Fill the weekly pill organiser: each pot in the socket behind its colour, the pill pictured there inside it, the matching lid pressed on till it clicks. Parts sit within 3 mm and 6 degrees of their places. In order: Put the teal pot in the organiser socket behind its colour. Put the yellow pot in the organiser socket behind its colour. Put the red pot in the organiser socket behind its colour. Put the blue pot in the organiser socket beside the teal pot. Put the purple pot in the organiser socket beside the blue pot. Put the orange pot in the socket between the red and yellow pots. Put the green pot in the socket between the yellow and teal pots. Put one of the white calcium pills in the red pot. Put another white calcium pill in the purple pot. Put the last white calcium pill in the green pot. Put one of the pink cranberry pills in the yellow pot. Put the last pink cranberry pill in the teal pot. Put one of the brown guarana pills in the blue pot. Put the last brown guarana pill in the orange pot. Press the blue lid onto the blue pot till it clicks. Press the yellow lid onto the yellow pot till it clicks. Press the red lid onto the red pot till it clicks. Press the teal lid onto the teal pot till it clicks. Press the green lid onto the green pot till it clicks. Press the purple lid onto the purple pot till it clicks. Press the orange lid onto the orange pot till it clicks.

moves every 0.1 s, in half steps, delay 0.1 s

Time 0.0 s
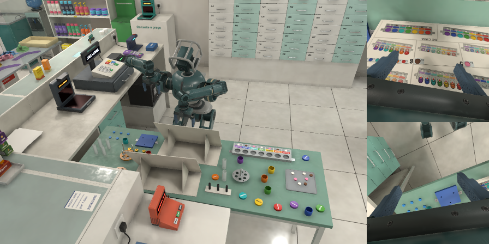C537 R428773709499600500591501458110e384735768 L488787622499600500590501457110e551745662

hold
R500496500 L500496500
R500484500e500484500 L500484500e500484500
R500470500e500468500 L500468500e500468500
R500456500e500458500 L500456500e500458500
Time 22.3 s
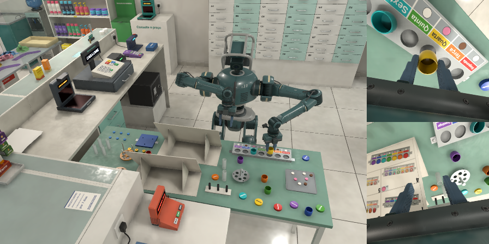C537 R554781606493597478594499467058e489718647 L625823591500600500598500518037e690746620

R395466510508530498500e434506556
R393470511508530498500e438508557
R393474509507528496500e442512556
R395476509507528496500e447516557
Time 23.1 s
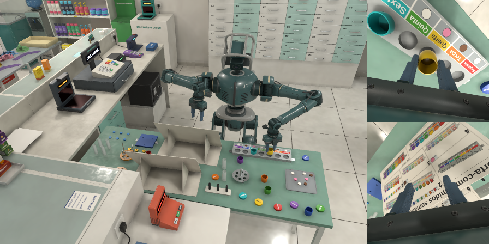C537 R509768610492599491573499432058e464723671 L625825591500600500598500519037e690747620

R392486507505528495500e473522540
R392488507505528495500e478518537
R392490505505530495500
R394492505503528497500
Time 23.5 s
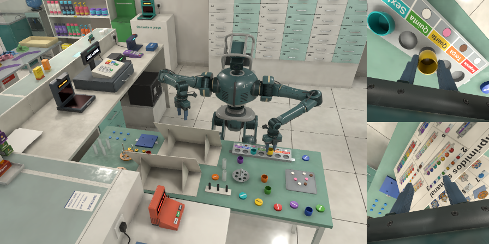C537 R484765612496600496555499416058e458728681 L625825591500600500598500519037e690746620

R394494505503528495500
R392494505503528495500
R391498503503528495500
R391504501503528495500
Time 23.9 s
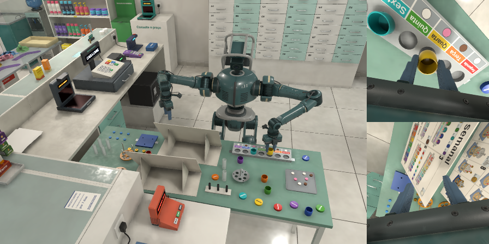C537 R461763613500600499536500407058e455732685 L625825591500600500598500519037e690746620

R393510501503528495500e502502491
R392516499501528496500
R397526493501528496500
R406544487501528496500
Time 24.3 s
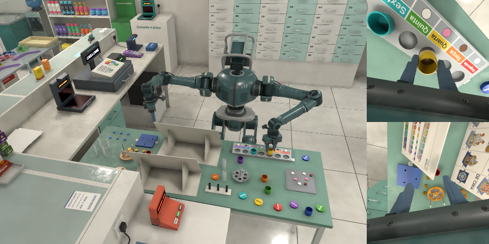C537 R441765613504600501519500402058e455733683 L625825591500600500598500519037e690747620

R427566480499528496500
R456586474499528496500
R482600472499528494500
R497606472499528494500
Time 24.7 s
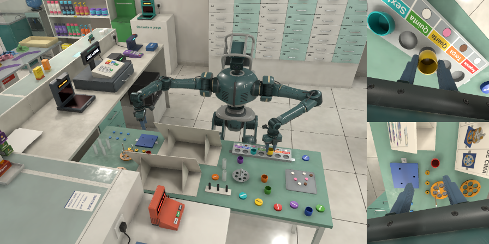C537 R425779610509600500498500400058e456738675 L625825591500600500598500519037e690747620

R502608475499528494500
R503608479499528494500
R504606483497528495500e497536495
R503604489497528495500
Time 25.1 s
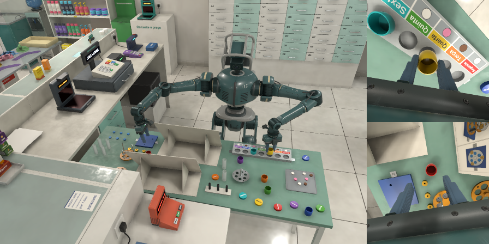C537 R425804604515599497475501403058e455748672 L625825591500600500598500519037e690747620

R500592494497524495500
R500574498497518495500
R500548498
R500520500500504500500
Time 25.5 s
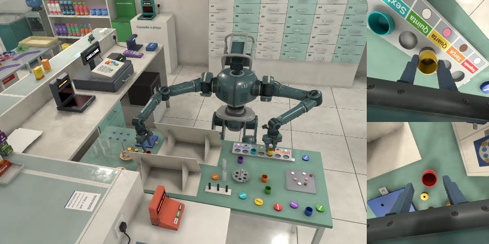C537 R425823603518598492460500408058e454755671 L625825591500600500598500519037e690747620

hold
hold
hold
R500516500 L498510500
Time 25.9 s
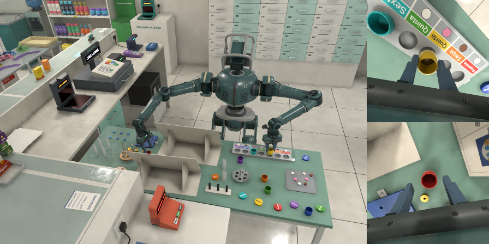C537 R425824603517598492459500409058e454756671 L625825591500600500598500519037e690747620

R500530498 L498518500
R500538498 L498520500e501514498
R500534498 L500516500e506518500
R500526500 L500516500498500500500
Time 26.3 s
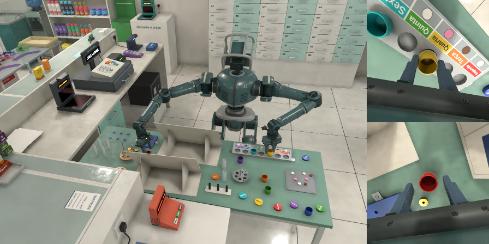C537 R425830603517598492459500409058e455759669 L625829591500600501598500519037e690748619

R500518500 L500516500
R500512500 L500518500
R500504500 L500514500
L500508500
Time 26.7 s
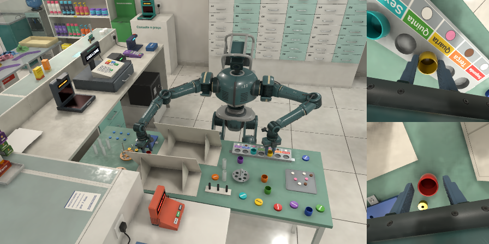C537 R425833603517598492459500409058e456761668 L625832591500600500598500518037e690751619

hold
R500500500500500500474
hold
hold
hold
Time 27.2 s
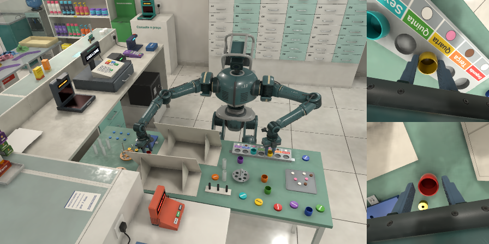C537 R425833603517598492459500409050e455761668 L625832591500600500598500518037e690751619

hold
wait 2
R500500498500500500493
R500500498500500500504
hold
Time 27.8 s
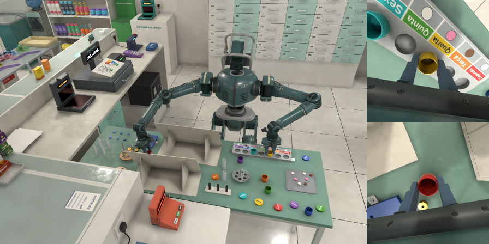C537 R425833603517598492459500409037e455761668 L625832591500600500598500518037e690751619

hold
hold
hold
R500500500 L500506500500500500514
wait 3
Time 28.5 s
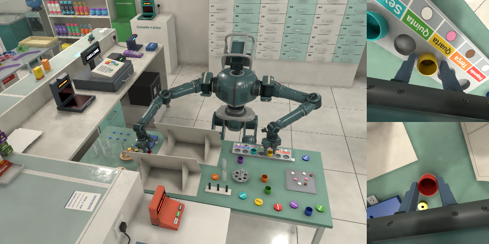C537 R425833602517598492459500409037e455761668 L625833591500600500598500518051e689751618

R500482500500498500500 L500484500500498500500
R500452500500494500500 L501460498500496500500
R500420502500490500500 L504446484500488500507
R499400502500486500500 L509450463500474500500
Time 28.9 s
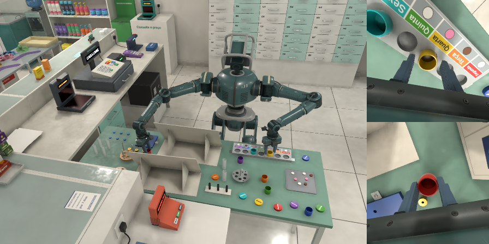C537 R425827603517598493462500408037e455759669 L625828591500600500598500521051e690750619

R495392505500484500500 L515464445500464500500
R493388506502484500500 L518474433500462500500
R491390515502484500500 L515484447500470500500
R489394523500484500500 L508494473500484500500
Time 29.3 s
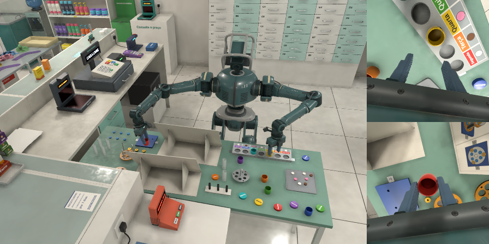C537 R424803604518598495473500404037e455750670 L628820579500600500590500544058e690748619

R492412548500484498500 L500500494500496500500
R498440579501482498500e479472578
R508470601501482498500 Le498490500
R516494610501484498500
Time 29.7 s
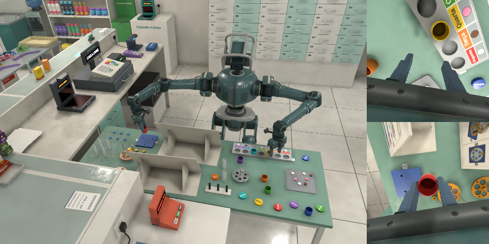C537 R423787616519598497485500401037e453743678 L628820577500600500588500548058e689747618

R522512608500484498500
R533520605500482498500
R551524594501482498500
R573528576501482498500
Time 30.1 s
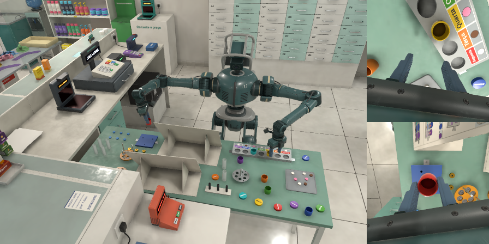C537 R428789639519598499497499400037e448750704 L628820577500600500588500547058e688746618

R592528551502482500500
R604526525502482500500
R610524503501484498500
R611524488500484498500
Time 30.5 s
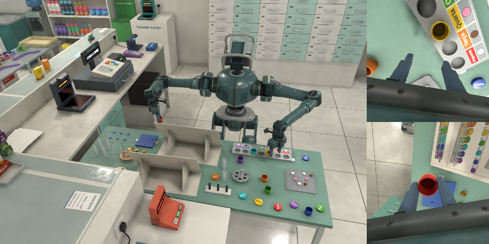C537 R447794648518598502510500401037e449759719 L628820577500600500588500547058e688746618

R610520480500484498500
R611516475500484498500
R613516475501484498500
R611514475501484498500
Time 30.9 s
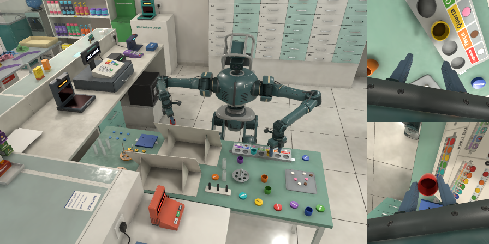C537 R470798644518598504522500402037e449758716 L628820577500600500588500547058e688746618

R611512475500484498500e496462445
R611512475500484498500e500450434
R611512475500484498500
R611512473500484498500
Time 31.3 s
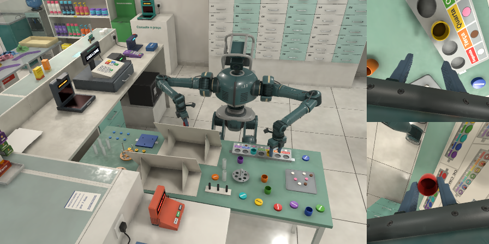C537 R493801639517598507534500406037e448750704 L628820577500600500588500547058e688746618

R611510473500484498500
R611510473500484498500
R611510473501484498500e540458391
R613510473501484498500e552460388
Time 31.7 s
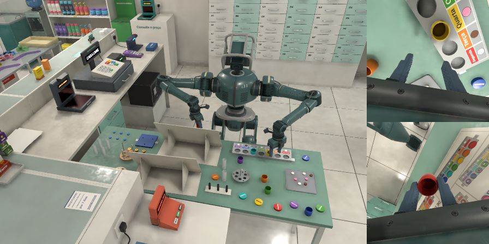C537 R513803634516598508544500410037e452741684 L628820577500600500588500547058e688746618

R607508474500484498500e559470394
R601508476500486498500e560480404
R576506482500490498500e549488432
R539504492
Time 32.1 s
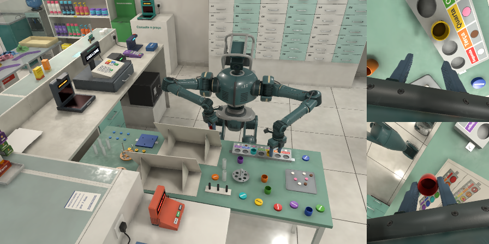C537 R537805629515598511555501417037e464734662 L628820577500600500588500547058e688746618

hold
hold
hold
B500501500
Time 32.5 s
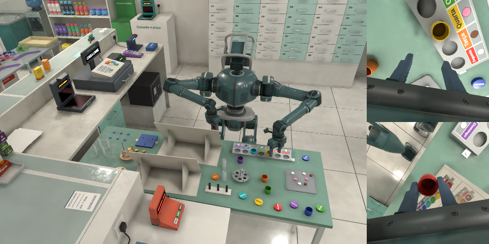C537 R540805628516598511556500417037e467733658 L628820577500600500588500547058e688746618

B501504499
B502508497
B503513495
B504517494
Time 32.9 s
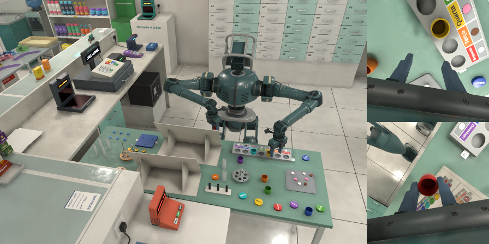C537 R541805628516598511555500417037e468733658 L629820576500600500588500547058e689746617

B505520493
B506524492
L500500500 B507527491
B508530490
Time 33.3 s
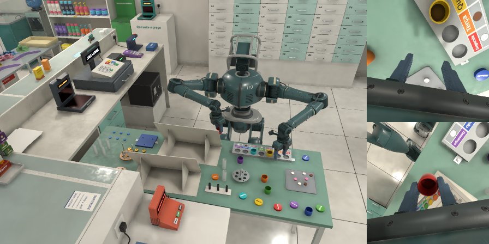C537 R548805624516598510553500415037e475733656 L635820571500600500589500545058e695746611

B509533489
B509535488
B509537487
B509538487
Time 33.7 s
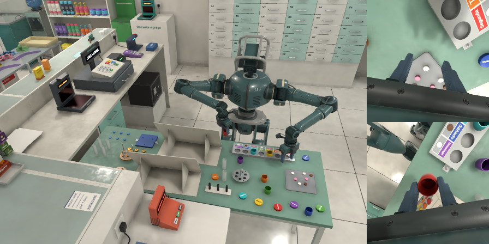C537 R557805619517598510551500414037e486733653 L642820563500600500591500542058e705746601

B510539487
B510539487
B510539487
B510538487
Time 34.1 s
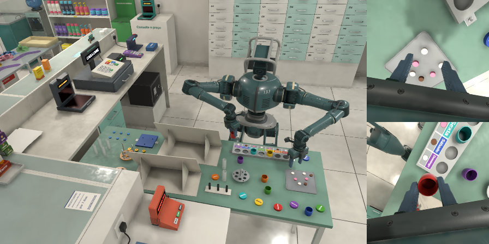C537 R570805611517598509547500412037e499733649 L653820552500600500592500538058e716746588

B510537487
B509535488
B508533489
B508530489
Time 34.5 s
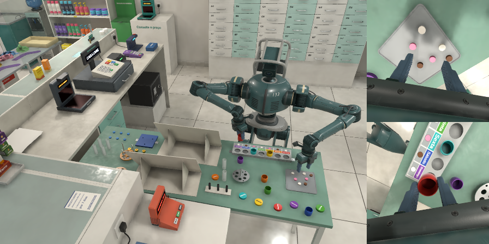C537 R581805604517598509544500410037e511733644 L662820541500600500594500535058e726746575

B507527490
B506524492
B505521493
B504518494
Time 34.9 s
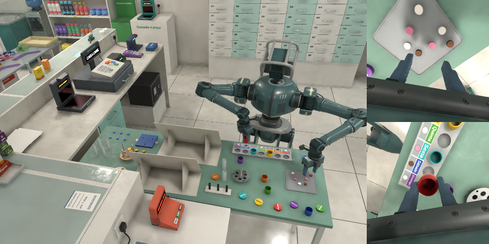C537 R589805598517598508541500409037e520733640 L667820534500600500595500532058e733746566

B503513495
B502509497
hold
hold
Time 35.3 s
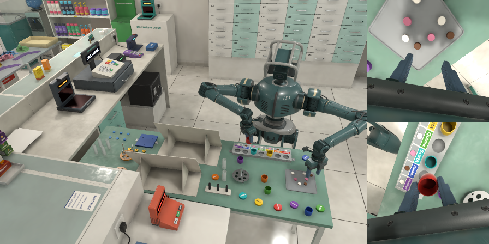C537 R592805596518598508540500408037e525733638 L670820530500600500595500531058e736746561

hold
hold
hold
R506500499 L498500496
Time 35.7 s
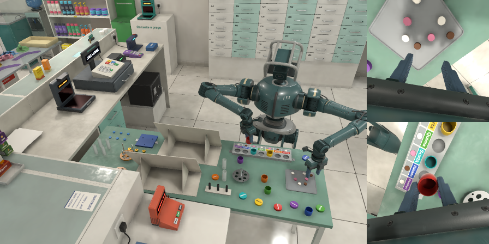C537 R592805596518598508540500408037e525733638 L670820531500600500595500531058e736746560

R528506494 L490500474497496499500
R554512488 L480502446495492498500
R578518482 L471502421492488497500
R592520480e565492420 L466502410492486497500
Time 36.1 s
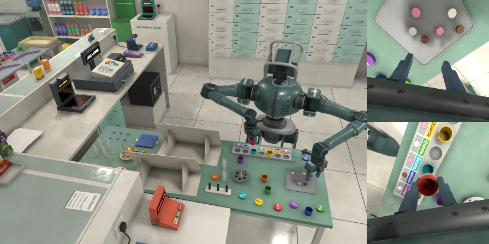C537 R600807595517598508540500409037e528733633 L667820523501600498594500535058e733746558

R599522481 L464502407489486496500
R599524481 L463504405489486496500
R598524479 L463504405489486496500
R596526480498500501500 L463504405489486494500
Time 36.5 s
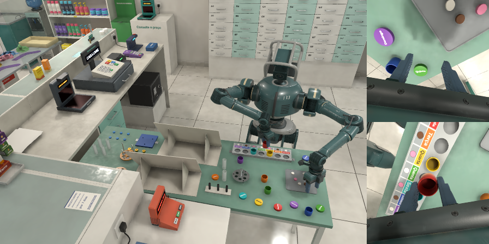C537 R621811591517598508541501409037e543732616 L659821503504600492589500545058e718747552

R596528480e591510443 L465504408489488494500
R596530480e591514450 L468506416491488495500
R592532480e586522456 L476512432494490496500
R582534482e576528465 L483516453494494496500
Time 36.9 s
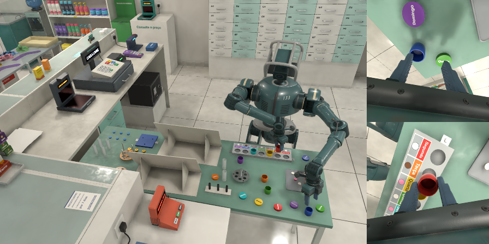C537 R639817587517598508540501409037e562735603 L653821486509599487585500552058e698752548

R558540487e557528476 L491512476
R533540491
R514526496
hold
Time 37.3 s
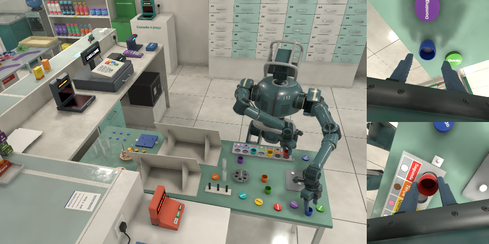C537 R653825585517598508540500409037e575741598 L650824480510598485584500554058e689756548

hold
hold
R498504501 L498514501500498500500
R498508501 L496528500
R498512501 L496538500
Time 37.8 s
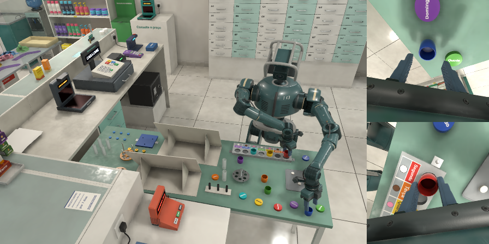C537 R653826585518598508540500408037e576742597 L650824480511598484584500555058e689756548

R499514498 L497536499
R500516500 L500528500
R500518500 L500518500
R500516500
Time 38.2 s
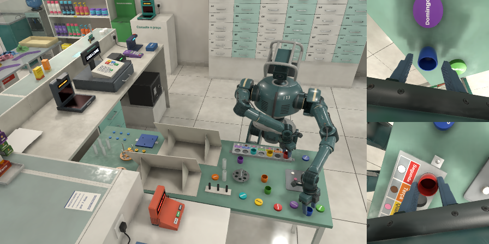C537 R652829585518598508540500408037e576743597 L650832480511598485583500555058e686761548

R500514500
L500500500
hold
L502500499500500500474
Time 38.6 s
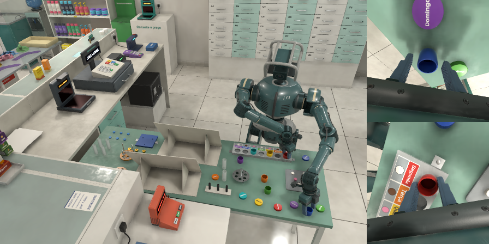C537 R652831585518598508540500408037e576745597 L650833480511598484583500555058e686761548

hold
L500500500
hold
hold
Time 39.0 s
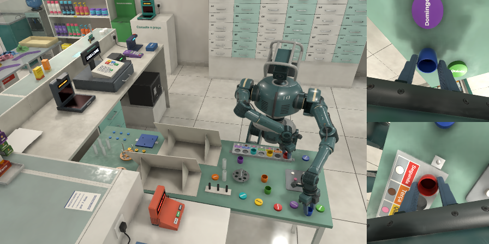C537 R652831585518598508540500408037e576745597 L650833480511598484583500555038e687761548

hold
L500500500500500500493
L500500500500500500504
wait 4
R498502501500500500513
hold
hold
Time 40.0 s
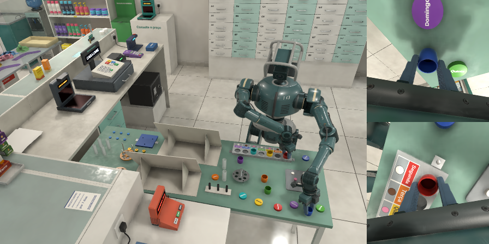C537 R652831585518598508540500408037e576745597 L650833480511598484583500555037e687761548

hold
R502488499
R499466498
R480450494499500503508
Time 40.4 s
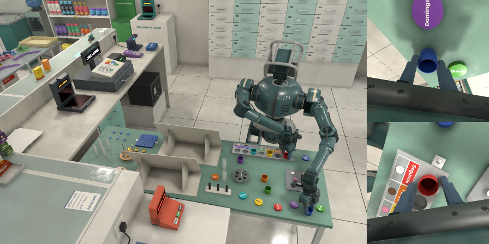C537 R652831585518598508540500408050e576745597 L650833480511598484583500555037e687761548

R448442487
R422444478498500505500 L500492500
R410448475498500505500 L498480501500502500500
R408452476498500505500 L491462515500510500500
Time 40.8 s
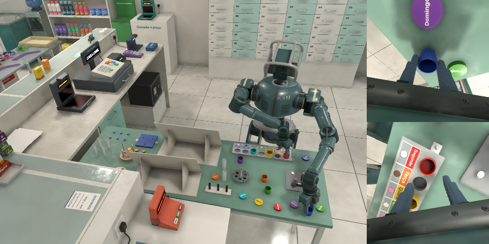C537 R643820582515599506540500409058e567738601 L650832480511598484583500555037e687761548

R406452477498500505500 L478446539500524500500
R406454477499500507500e442472542 L465444562500534500500e548438504
R405454475499500507500e447474544 L458456581501536502500
R404454473498502505500e451482542 L453470590501538502500
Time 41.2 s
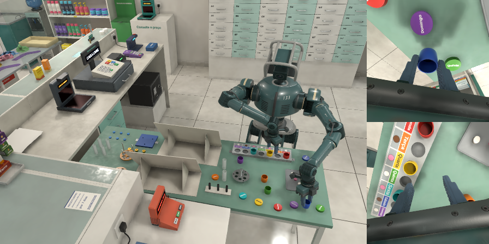C537 R623809577512599505540500409058e553732609 L646822487508598482591500542037e694752548

R405456475498500505500e452486544 L450480593503538501500
R405456475498500505500 L448486594502538499500
R405456475499500507500 L449488596502538499500
R404456473499500507500 L448490594500538500500
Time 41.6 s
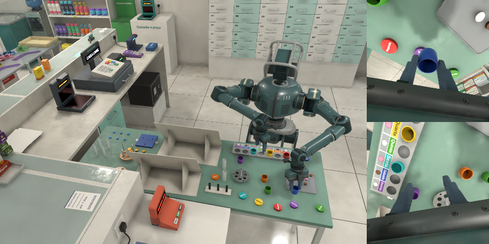C537 R602800571508600503540500408058e542729619 L636818507503598481599500515037e700744549

R404458473498500505500 L449492596501538502500
R402458474496500506500 L449494596503538501500
R404456473496500506500e480488529 L448496594502538499500e475484503
R410458475498502505500 L449498596500538500500e464484503
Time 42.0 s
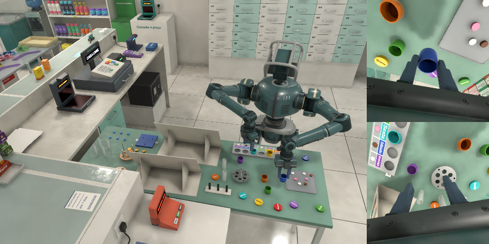C537 R582791566504600502540500408058e536728626 L625816527497598481599500487037e698741549

R415462477498502505500 L449498596500538500500
R435474483498500505500 L449498596501538502500
R470488492 L448498594503538501500
R495498498 L449500596502538499500
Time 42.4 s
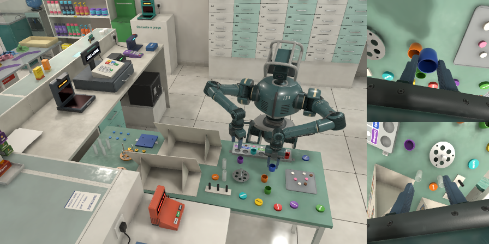C537 R565783561501600500539500408058e533727630 L616815545493598482593500463037e690739550

L449500596500540500500
L449500596500538500500
L449500596501538502500
L452500597501538502500e435496521
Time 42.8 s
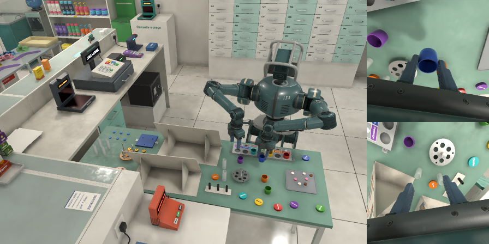C537 R563782561500600500540500408058e533727630 L604815568488598485577500436037e678738552

L452502597500538500500
L451502595500538500500
L450504593503538501500
L457512579503532501500
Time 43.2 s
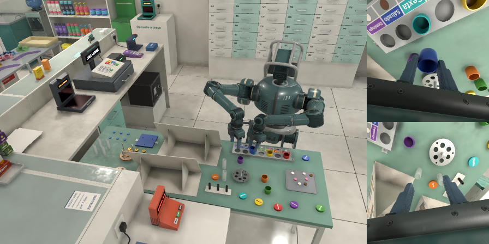C537 R564783561500600500540500408058e533727630 L595816585485598488559499419037e664738557

L469522558500522500500
L483522534500514500500
hold
hold
